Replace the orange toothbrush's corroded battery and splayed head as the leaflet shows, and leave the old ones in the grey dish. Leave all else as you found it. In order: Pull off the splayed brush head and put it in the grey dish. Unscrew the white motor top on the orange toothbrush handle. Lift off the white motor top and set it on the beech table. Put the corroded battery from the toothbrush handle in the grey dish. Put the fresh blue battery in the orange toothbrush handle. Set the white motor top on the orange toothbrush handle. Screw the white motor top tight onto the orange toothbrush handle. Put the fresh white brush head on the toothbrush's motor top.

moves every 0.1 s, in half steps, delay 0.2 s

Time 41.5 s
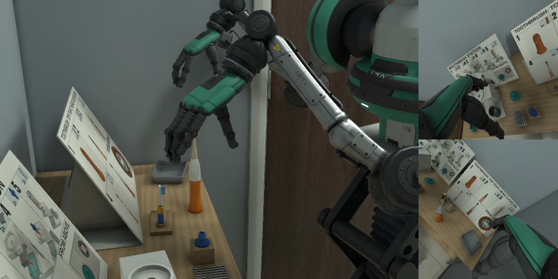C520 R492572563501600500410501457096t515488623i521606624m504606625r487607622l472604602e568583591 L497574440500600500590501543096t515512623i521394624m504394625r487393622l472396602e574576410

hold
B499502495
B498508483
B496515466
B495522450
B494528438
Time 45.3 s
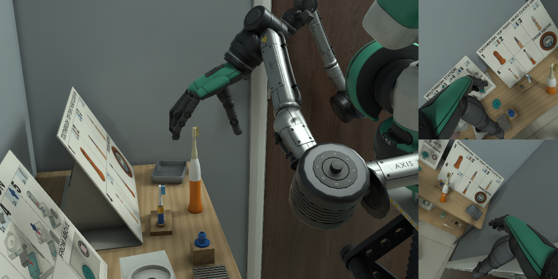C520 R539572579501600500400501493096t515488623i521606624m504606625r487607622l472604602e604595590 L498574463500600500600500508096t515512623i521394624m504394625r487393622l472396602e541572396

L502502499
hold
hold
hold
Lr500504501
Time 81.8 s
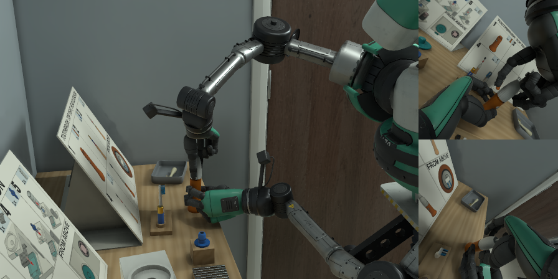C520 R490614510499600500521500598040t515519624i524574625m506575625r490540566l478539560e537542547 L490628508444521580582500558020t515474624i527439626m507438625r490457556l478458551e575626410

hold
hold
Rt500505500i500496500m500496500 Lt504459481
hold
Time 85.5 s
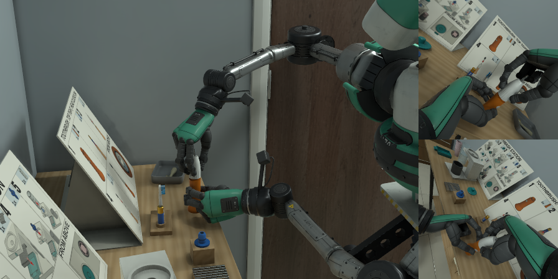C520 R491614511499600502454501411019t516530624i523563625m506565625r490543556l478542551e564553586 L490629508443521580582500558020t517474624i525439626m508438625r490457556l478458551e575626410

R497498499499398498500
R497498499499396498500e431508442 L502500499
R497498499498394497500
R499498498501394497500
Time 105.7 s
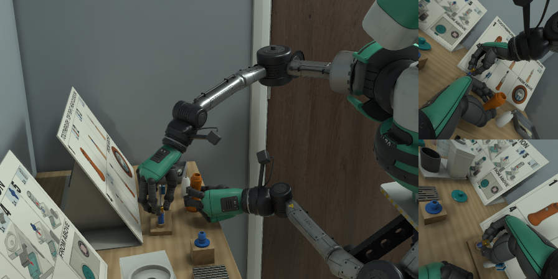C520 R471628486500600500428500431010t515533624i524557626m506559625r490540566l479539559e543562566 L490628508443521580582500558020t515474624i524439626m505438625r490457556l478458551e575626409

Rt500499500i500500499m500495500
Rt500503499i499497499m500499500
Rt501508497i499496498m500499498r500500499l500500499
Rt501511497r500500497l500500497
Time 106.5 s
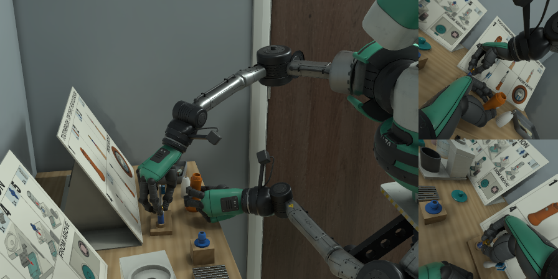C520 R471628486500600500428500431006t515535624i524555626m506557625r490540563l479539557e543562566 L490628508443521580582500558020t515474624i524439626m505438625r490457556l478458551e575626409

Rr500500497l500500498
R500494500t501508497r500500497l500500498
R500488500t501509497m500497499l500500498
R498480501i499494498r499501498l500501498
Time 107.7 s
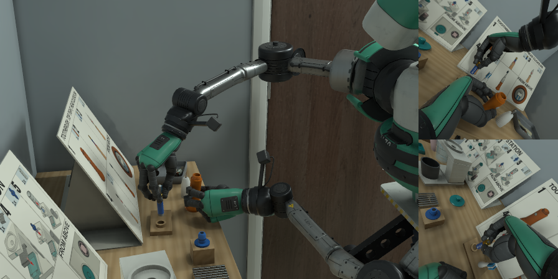C520 R471620487500600500428500431006t515535624i524554625m506557625r490542556l478541551e544560567 L490628508443521580582500558020t515474624i524439626m505438625r490457556l478458551e575626409

R507462507500518500500t501510497
R516426521501534502500i498494498e519460521
R537412545501546504500e539454542
R556422568501552504500e556466557
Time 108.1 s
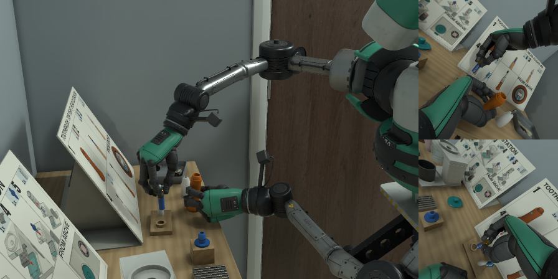C520 R473613488499600500420500440005t515535624i524554625m506557625r490543556l478541551e545556569 L490628508444521580582500558020t515474624i524439626m505438625r490457556l478458551e575626409

R570444586501556504500e572480567
R573474591502552503500
R556502571501540502500
R536526544500526500500
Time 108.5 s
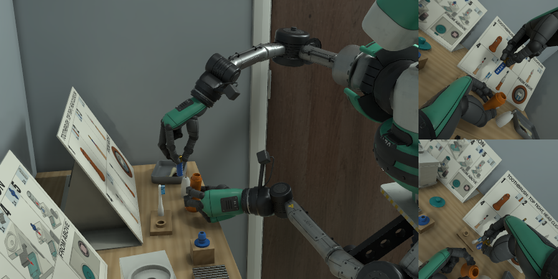C520 R486601504495600501404496473005t515535624i524554626m506557625r490543556l478541551e559552582 L490628508443521580582500558020t515474624i524439626m505438625r490457556l478458551e575625409

R515524519502512499500
R503512505502504499500
R500502500 Lt502459481m501518491
hold
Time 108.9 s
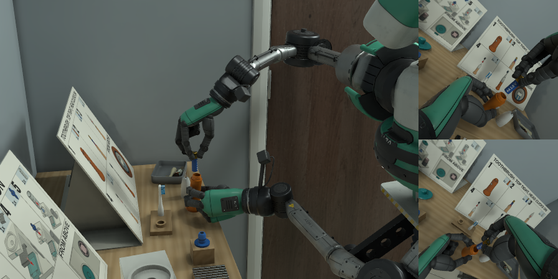C520 R490604510495600502401495485005t515535624i524554626m506557625r490543556l478541551e564554585 L490628508444521580582500558020t515474624i524439626m505438625r490457556l478458551e575625410

hold
L500502500m498515493
L499500498t501468488i496519492m498511495
Lt500488498i498507498m499504499
Lt500501500i501500500m501500500
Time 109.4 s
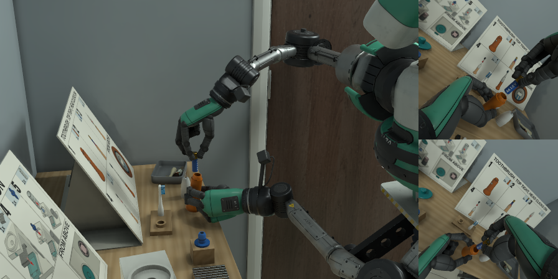C520 R490604510495600502401496485005t515535624i524554626m506557625r490543556l478541551e563554585 L490628508444521580582500558020t515474624i524439626m508438625r490457556l478458551e575625410

Lt500501500i501499500m501499500
Lt500501500i500498500m501498500
Lt500501500i500498500m500498500
Lt500504499i500493499m500494499r500501501l500501501
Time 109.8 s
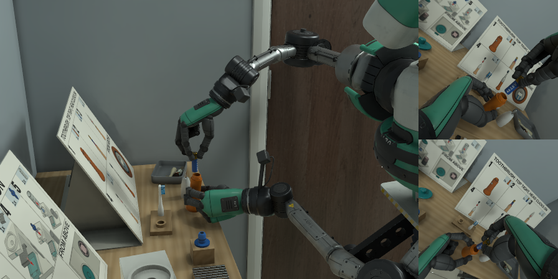C520 R490604510495600502401496485005t515535624i524554626m506557625r490543556l478541551e563554585 L490628508444521580582500558024t515477625i524437626m508437625r490457556l478458551e575625409

Lt500507499i500489499m499490500r500501502l501503503
Li500488500m499489501r500502506l501503504
Lm498492500r500501504l501501505
Lt500501500m499496500l501500504
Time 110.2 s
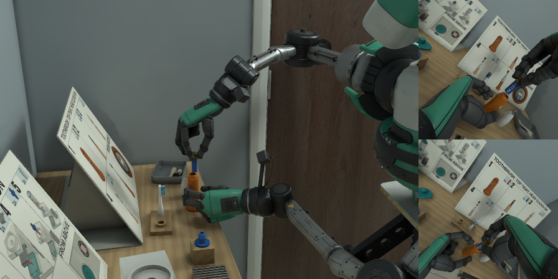C520 R490604510495600502401496485005t515535624i524554626m506557625r490543556l478541551e563554585 L490628508444521580582500558038t515482624i524428625m508429625r490458557l478460553e575625409

Lr501502503
Lr501502503l500500502
Lr500501503l500500502
Lt500499500
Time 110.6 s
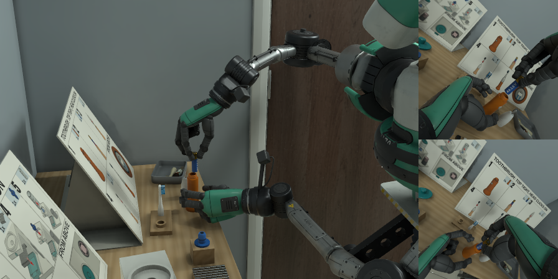C520 R490604510495600502401496485005t515535624i524554626m506557625r490543556l478541551e563554585 L490628508444521580582500558046t515484624i524423626m507423625r490460562l479461557e575625409

Lr500499501l500500501
Lr500499501
L499498503r500499501
L494498509
L488496515r500500501
L492498513
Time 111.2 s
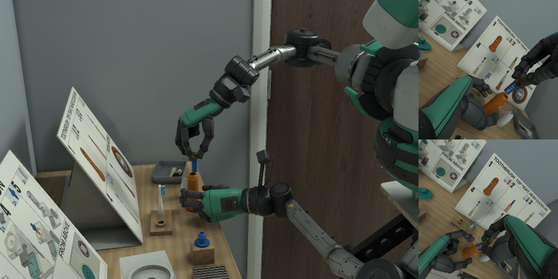C520 R490604510495600502401496485005t515535624i524554626m506557625r490543556l478541551e563554585 L489628509444521580582500558045t515483624i524423626m507423625r490460566l478461559e575625410

hold
L500500500
hold
Rt500509498m500494497
L498500497
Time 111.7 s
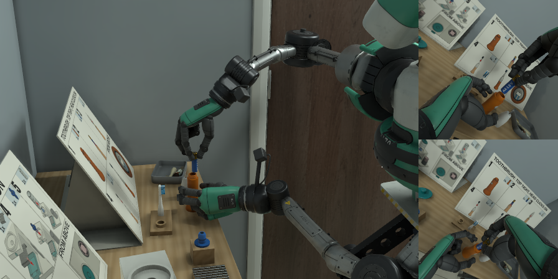C520 R490604510495600502401496485006t515535624i524554626m506557625r490543556l478541551e563554585 L489628510444521580582500558045t515483624i524423626m507423625r490460566l478461559e574625412

L497500495t500498500i500504499m500503500
Rt501509497i499495498m500496497 Lt500496500i500506499m500505500
Rt501507498i499496499m500497498 Lt500496500i500505500
Lt500496500i500504500m500505500
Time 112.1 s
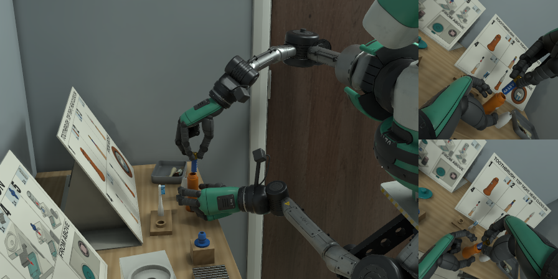C520 R490604510495600502401496485006t514535624i524554625m506556624r490543556l478541551e563554585 L488628510444521580582500558040t515482624i524427625m507426625r490460566l478461559e574625412

Lt500497500i500504500m500505500
Lt500497500i500505500m500505500
Lt500497500m500505500
Lt500496500i500504500m500505500
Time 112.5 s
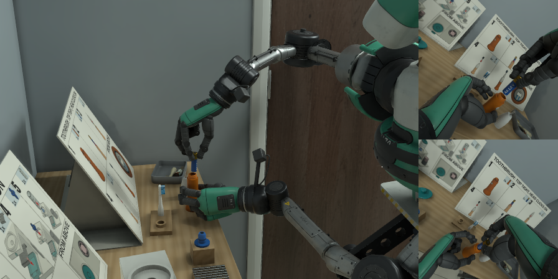C520 R490604510495600502401496485006t514535624i524554626m506557624r490543556l478541551e563554585 L488628510444521580582500558029t515477624i524433625m507433625r490460566l478461559e574625412

Li500505500m500505500
Lt500499500m500505500
Lt500501500i500505500m499500500
L502502499t501491498i499503499m499504498r500500499
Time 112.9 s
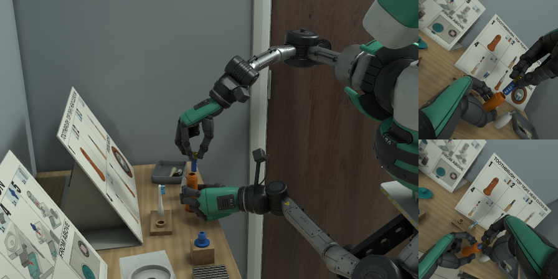C520 R490604510495600502401496485006t514535624i524554626m506557624r490543556l478541551e563554585 L488628510444521580582500558024t515476624i524437625m507437626r490460566l478461559e574625412

L502504499t502474493i498509497m499511495r500500497l501500498
Lt504461484i497516493m499518491
Lt504460482i497519492m499519490r500500497l501499497
Lt504460482i497520492m499521490r500500497
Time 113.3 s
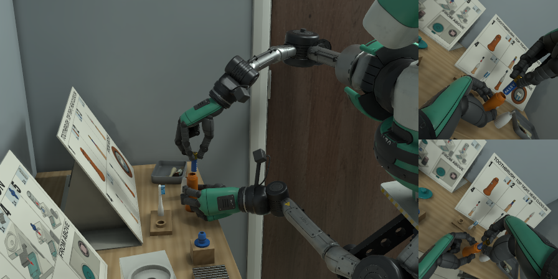C520 R490604510495600502401496485006t514535624i524554626m506557624r490543556l478541551e563554585 L488628510444521580582500558021t516473624i524438625m506437625r490460564l479461558e574625412

R500500500 Lr500500497l500500498
R498500501 Lr500500497l500500498
R493502507495500496500 Lr500500497l500500498
R484504513489500490500
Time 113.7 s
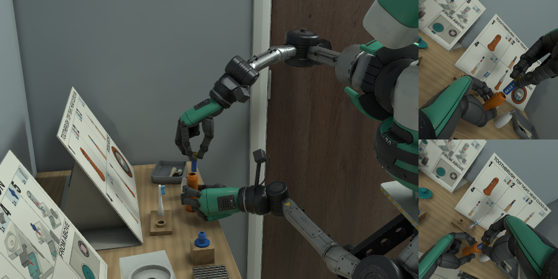C520 R490605510495600502401496485006t514535624i524554626m506557624r490543556l478541551e563554585 L488628510444521580582500558020t516473624i525438625m506438625r490460560l479460554e574625412

R486506511 Lr500499498l500499498
R493510504
R500516500
R500522500 Lr499499499l500499498
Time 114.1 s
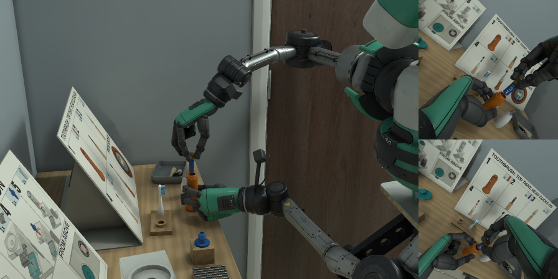C520 R488606512500600497401499485006t514535624i524554626m506557624r490543556l478541551e564555586 L488628510444521580582500558020t516473624i525438625m506438625r491459558l478459552e574625412

R500530500
R500534500
R500532500 Lr500499499
R500526500
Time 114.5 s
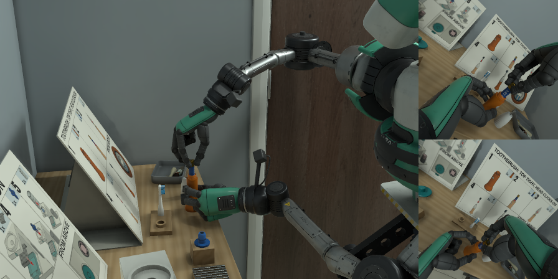C520 R488612512500600497401499485006t514535624i524554626m506557624r490543556l478541551e564556586 L488628510444521580582500558020t516473624i525438625m506438625r490458557l478458551e574625412

R500514500
hold
hold
Rt502505498m500498499
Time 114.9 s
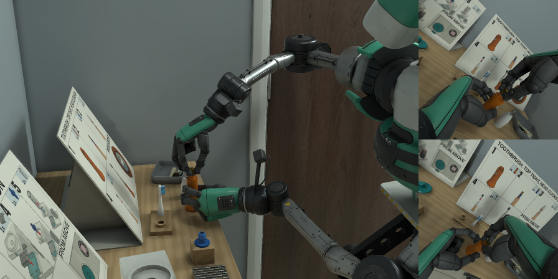C520 R488615512499600497401499485006t514535624i524554626m506557624r490543556l478541551e564557586 L488628510444521580582500558020t516473624i525438625m506438625r490458556l478458551e574625412

Rt501502500i500499500m500499500
Rt500499500i500501500m500501500
Ri500501500
Rt500498500i500502500m500502500
Rt500498500i500503500m500503500
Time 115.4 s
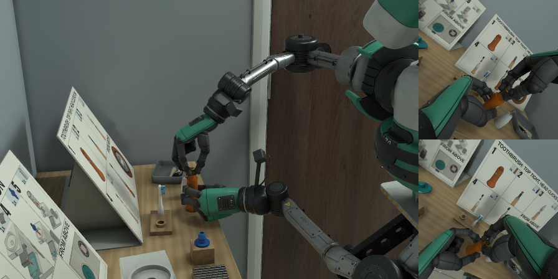C520 R488615512499600497401499485008t515533624i524555626m506558625r490543556l478541551e564557586 L488628510444521580582500558020t516473624i525438625m506438625r490458556l478458551e574625412

Rt500495500i500507500m500506500r500499501l500499501
Rt500490500i500514500m500511501r500499502l501498503
Ri500513500m500510501r500498506l500498505
Rt500495500r500499504
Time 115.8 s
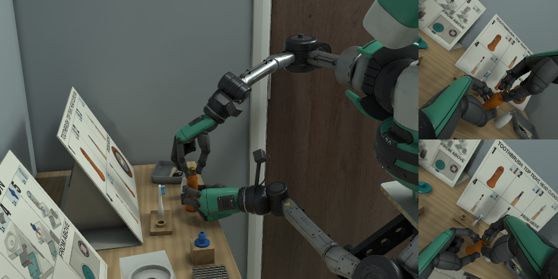C520 R488615512499600497401499485017t515529624i524560626m506563625r490542556l478541551e564557586 L488628510444521580582500558020t516473624i525438625m506438625r490458556l478458551e574625412

Ri500503499l500500502
Rr500498503l501500502
Rr500498503
Rr500499503
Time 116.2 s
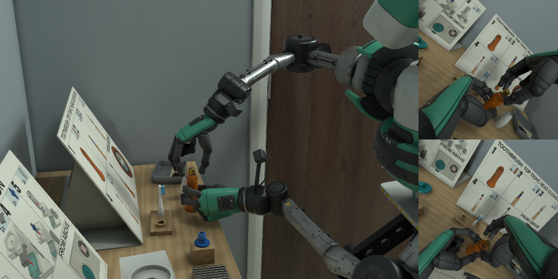C520 R488615512499600497401499485034t514522624i524571625m506571626r490540562l478539556e564557586 L488628510444521580582500558020t516473624i525438625m506438625r490458556l478458551e574625412

Rl500500502
Rr500501501
Rr500501501l500500502 Li495520492m499520491r500499500
Rr500501501
hold
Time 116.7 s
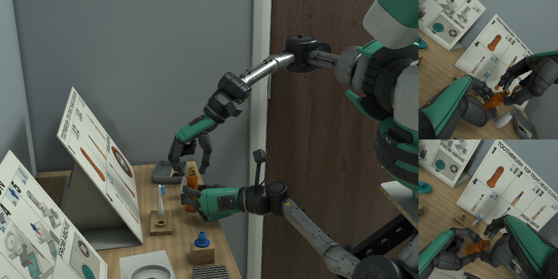C520 R488615512499600497401499485034t514522624i524571625m506571626r490540565l479539559e564557586 L488628510444521580582500558020t516473624i524438625m508437625r490457556l478458551e574625412

R499494503t501497500i500503500m500503500
R497464514t501494500i500506500m500506500
R492440532502500499500 L500502500
R480464565502498499500
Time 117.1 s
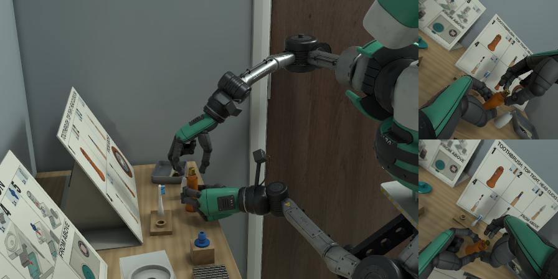C520 R488611513499600497401499485042t515519624i524575625m506575626r490540566l479539560e564557586 L488628510444521580582500558020t516473624i523438625m508438625r490457556l478458551e574625412

R473512591504496499500
R477548579
R489556545503498501500e515508509
R495538515
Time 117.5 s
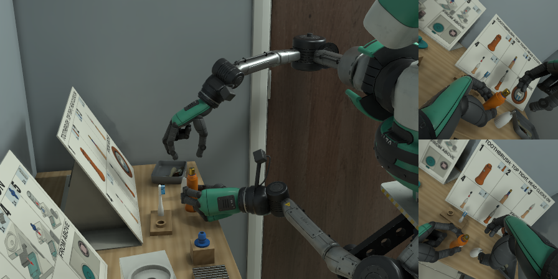C520 R484614529500600499401500483046t515517624i524577625m506577626r490540566l479539560e571558590 L488628510444521580582500558020t516473624i523438625m508437626r490457556l478458551e574625412

R498514504502500499500
hold
R500500500500500500500 Lt502460481
hold
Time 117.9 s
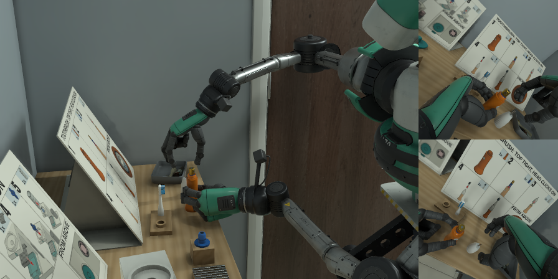C520 R483617530500600500401500483046t515517624i524577625m506577626r490540566l479539560e571559590 L488628510444521580582500558020t516473624i523438625m508437626r490457556l478458551e574625412

R499504498
R499524498
R499550498
R500566500
R500566500
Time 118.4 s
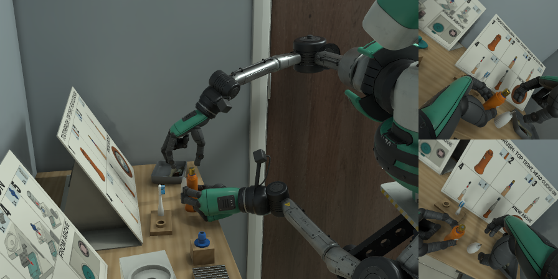C520 R483620529500600500401500483046t515517624i524577625m506577626r490540566l479539560e570560590 L488628510444521580582500558020t516473624i523438625m508437626r490457556l478458551e574625412

R500560500
R502550499
R500532500
R500514500
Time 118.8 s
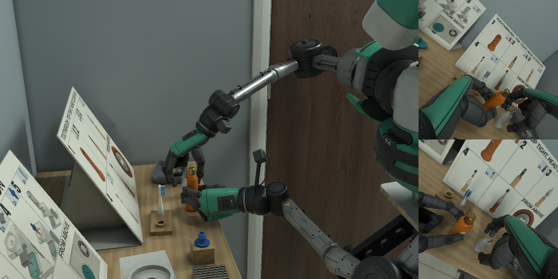C520 R483633529500600500401500483046t515517624i524577625m506577626r490540566l479539560e568563589 L488628510444521580582500558020t516473624i523438625m508437626r490457556l478458551e574625412

R500504500
hold
hold
Rt500504500i500498500m500497500 Lt502461482i498520492m497521490
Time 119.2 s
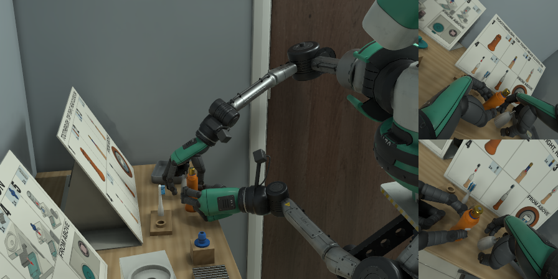C520 R483637529500600500401500483046t515517624i524577625m506577626r490540566l479539560e568563589 L488628510444521580582500558020t516473624i523438625m508437626r490457556l478458551e574625412

Rt500506500i500496500m500495500
Ri500495500m500494500
Rt500505500i500496500m500494500 Li496518493m493521489
Rt500504500i500496500m500494500
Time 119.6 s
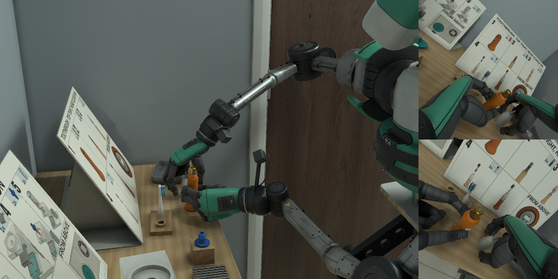C520 R483637529500600500401500483037t515522624i524573625m506572626r490540566l479539560e568563589 L488628510444521580582500558020t516473624i525439625m511438626r490457556l478458551e574625412

Rt500504500i500496500m500494500
Rt500504500i500496500m500494500 Lt502460482i496519492m506518492
Rt499504500i500496500m500494500
Rt499505500i500496501m500494500
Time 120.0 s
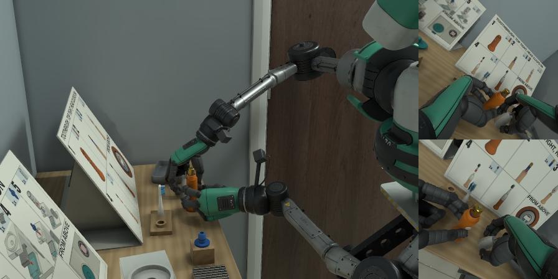C520 R483637529500600500401500483026t516526625i524568625m506565626r490540566l479539560e568563589 L488628509443521580582500558020t516473624i525438625m501438625r490457556l478458551e574625412

Rt500500499i500496500m500500499 Lt500461482m501520490
Ri500495500
Ri500494500m500500499
Rt500501500i500499500
